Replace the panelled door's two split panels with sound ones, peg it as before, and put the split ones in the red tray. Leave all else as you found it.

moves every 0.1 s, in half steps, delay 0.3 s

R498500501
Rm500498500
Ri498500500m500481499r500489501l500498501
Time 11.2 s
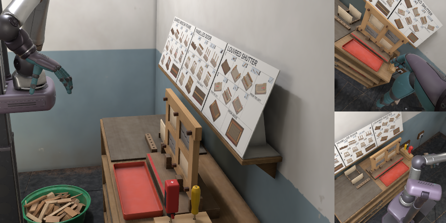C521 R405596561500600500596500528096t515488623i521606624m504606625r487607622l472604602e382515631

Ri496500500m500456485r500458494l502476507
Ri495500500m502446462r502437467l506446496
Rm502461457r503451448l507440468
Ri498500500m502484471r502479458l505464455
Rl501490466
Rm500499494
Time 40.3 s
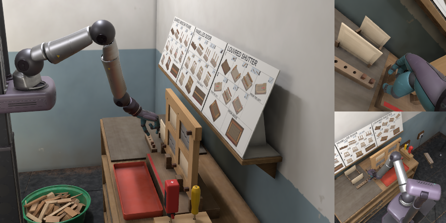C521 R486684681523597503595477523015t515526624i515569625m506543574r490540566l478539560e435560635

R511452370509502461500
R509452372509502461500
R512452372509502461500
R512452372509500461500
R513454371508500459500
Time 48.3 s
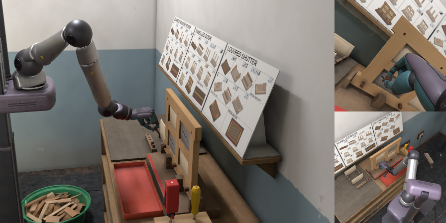C521 R487669659545588512585453523001t515536624i516559625m506545562r490542556l478541551e424556613

R485550631493502538500
R488556628491502536500
R493562624490502535500
R498570615490502532500
R501568597491502526500
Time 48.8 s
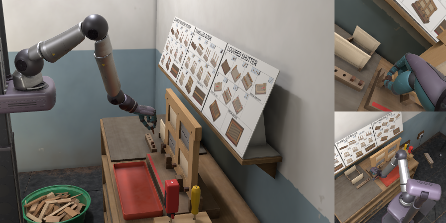C521 R484679684522597508595477523001t515536624i516559625m506545562r490542556l478541551e433555640

R504558573493502519500t502511497r500501499l500501500
R503540547495502512500
hold
R499506508498500501500
hold
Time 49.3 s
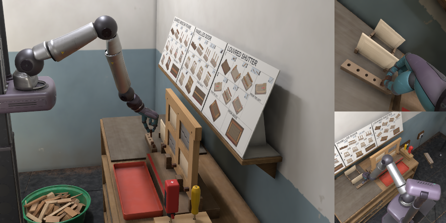C521 R483694705501600501597499523001t516536624i516559625m506545562r490543556l478542551e436561666

hold
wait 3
R500500494
hold
R500500494
hold
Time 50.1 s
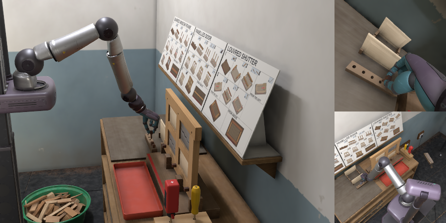C521 R483695707500600500597500523001t516536624i516559625m506545562r490543556l478542551e436562669

hold
hold
R496510498e506512495
R496520498e510522494
R496528498e513530494
R499530498e512528495
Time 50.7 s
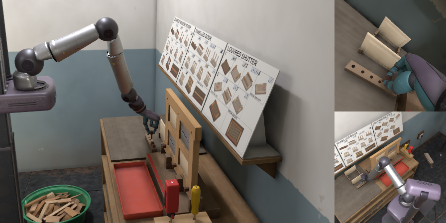C521 R484695706500600500597500523001t516536624i516559625m506545562r490543556l478542551e436562668

R499530498e512532498
R497534500e512534498
R499534498
R499532498
R499522498
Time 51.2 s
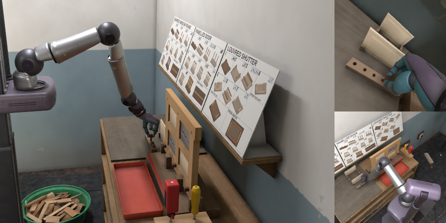C521 R483701706500600500597500523001t516536624i516559625m506545562r490543556l478542551e439569667

hold
hold
hold
Rt501508498i501491497
Rt500503499i500497499
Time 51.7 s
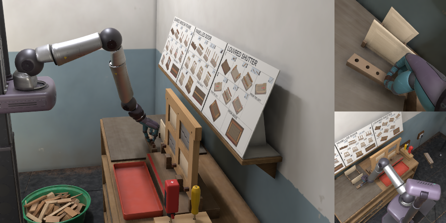C521 R483706706500600500597500523001t516536624i516559626m506545562r490543556l478542551e440573667

Rt500499500i500501500
Rt500497500i500503500
Rt500495500i499505500
Rt500491500i499509500m500499505r500498504l501498503
Rt500493500i499510500m500499504r500499503l500499503
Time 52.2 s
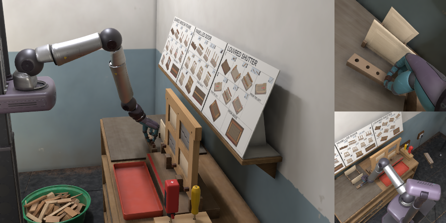C521 R483706706500600500597500523005t515533624i516561625m506545562r490543556l478542551e440573667

Ri500504500m500499508r500498506l501498505
Rm500500505r500499504l500499503
Ri500498500m500501504
Rm500500502r500500502l500500502
Rm500500502r500500502
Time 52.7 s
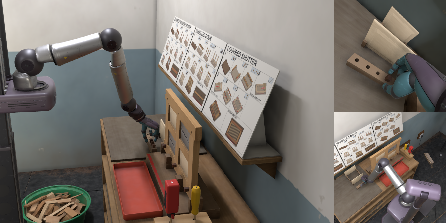C521 R483706706500600500597500523016t515526624i515569626m507544570r490540562l478540556e440573667

R499494498m500500502r500500502
R497476497m500500502r500500502l501500502
R498454494r500500502
R495422478503500495500
R490398461505500488500
R489382441509500482500
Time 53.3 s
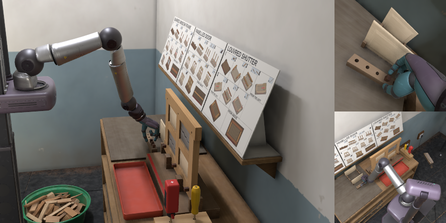C521 R483702706500600500597500523016t515525624i515568625m507544574r490540566l479539559e439570667

R489378431510500484500e463410400
R494380421507500489500e449408406
R497382416e437404422
R503386411499500498500e427402442
R505388407497500503500e417404455
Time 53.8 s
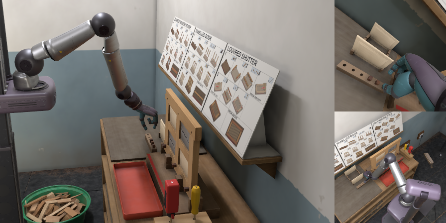C521 R482680695510599505597489522016t515525624i515568625m507544574r490540566l479540559e432552651

R509392406495502504500e413410466
R512394403495502507500e410418471
R516394402495502507500
R519394402495500507500
R524396401497500505500
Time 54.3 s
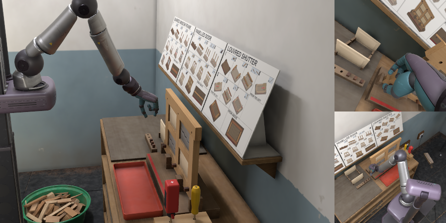C521 R484655674509600503597491522016t515525624i515568625m507544574r490540566l479540559e416532641

R528398400497500505500
R534402398500500506500
R538406397500498506500
R547414395500498506500
R556424392
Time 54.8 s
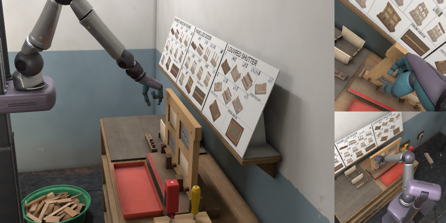C521 R489636656505600500597495522016t515525624i515568625m507544574r490540566l479540559e400522636

R567438391498500504500
R577454390
R584472395500500503500
R585486402500502503500
R570496419
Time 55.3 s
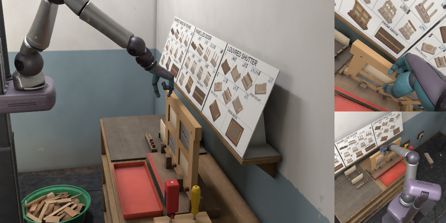C521 R501621634501600500597499523016t515525624i515568625m507544574r490540566l479540559e400524630

R553500442
R530500467
hold
hold
R498498501
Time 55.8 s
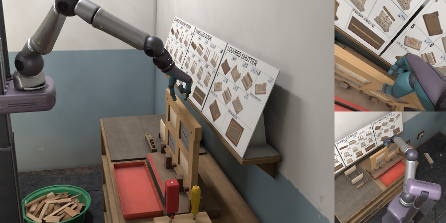C521 R516620618500600500597500522016t515525624i515568625m507544574r490540566l479540559e410533623

hold
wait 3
R495498504
hold
hold
hold
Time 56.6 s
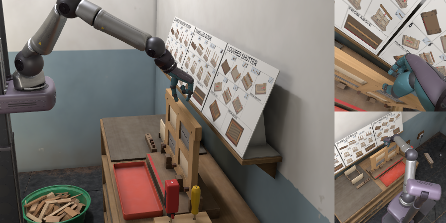C521 R516620617500600500598500522016t515525624i515568625m507544574r490540566l479540559e410533623

R498498501
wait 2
Rt500499500i500502500m500500501
Rt499491502i500511502m499501512
Rt499478502i504524502m498510532
Rt500472500i504527500m498541546
Rt501473497i507524497m499553537
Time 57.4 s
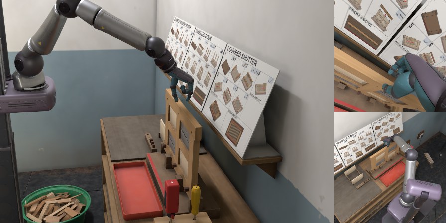C521 R516620618500600500598500522025t515520626i515576627m506543582r490540566l479540559e410533623

Ri506514497m502548516
Rm502524501
Rt500497499m501511499
hold
hold
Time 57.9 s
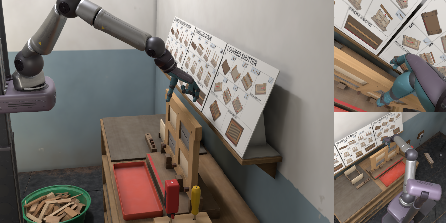C521 R516620618500600500598500522096t515489623i523605625m506602625r490540566l479540559e410533623

R496510501t500511501i500490501m500492500
R494524500t500516501i500485501m500488500
R493538501t500514501i500487500m500488500
R494544500500498500500t500512500i500489500m500488500
R494542500t500513500i500488500m500488500
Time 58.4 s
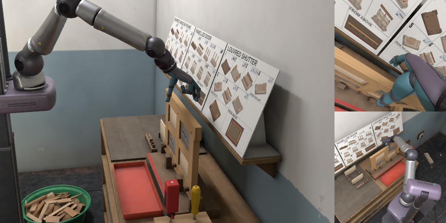C521 R516622618500600500598500522079t515501624i524593625m506596625r490540566l479540559e410534623

R497536500t500513500i500488500m500488500
R497524500t500511500i500488500m500488500
Rt500508500i500495500m500489500
Rt500502500i500495500m500495500
Rt500502500m500496500
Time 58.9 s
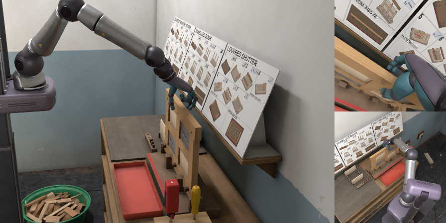C521 R516630618500600500597500523045t515517625i524576625m506579625r490540566l479540559e412537621

Rt500502500i500497500m500498500
Ri500499500
Rt500508500i498497500m498497501
Rt500512499i499494499m498494498
Rt501512498i499494499m499494498
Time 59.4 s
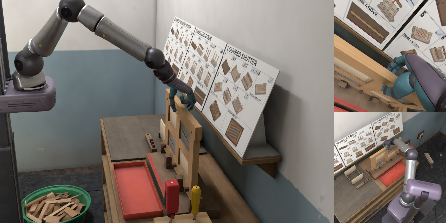C521 R516630617500600500597500523034t515522625i524571625m506572625r490540566l479540559e412537620

Rt502512498i500494499m500494498
Rt501512497i500494498m500494497
Rt500512497
Rm500494498
Rt499512497
hold
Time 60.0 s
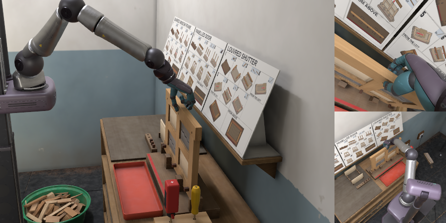C521 R515630617500600500597500523020t515532624i523566624m504566624r490540566l479540559e412537620

Ri499494499
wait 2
R498490501
R497482500
R498472501
R496462501
R496454501
R495444504
R484436519
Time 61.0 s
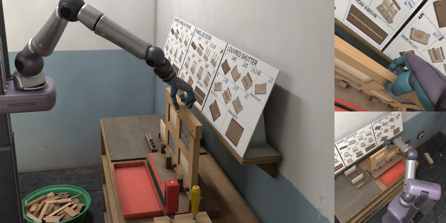C521 R516627618500600500597500523020t515532625i522566625m504566624r490540566l479540559e411536621

R470432539500502500500
R449458570
R436490594
R429528608
R428550613
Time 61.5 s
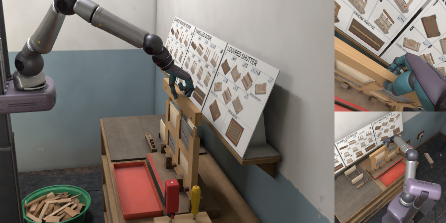C521 R510616625500600500598500522020t514532625i522566625m504566624r490540566l479540559e405528626

R430562612
R430564612501498502500
R429564611
R429564611
R430568609
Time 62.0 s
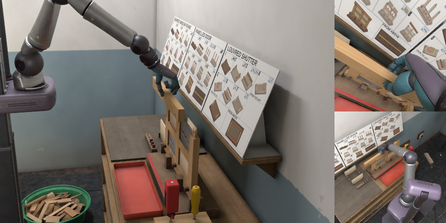C521 R498626646500600500598500522020t514532625i522566625m504566624r490540566l479540559e400522636

R433568609
R436570610
R439572610
R441576610
R444578608498498501500
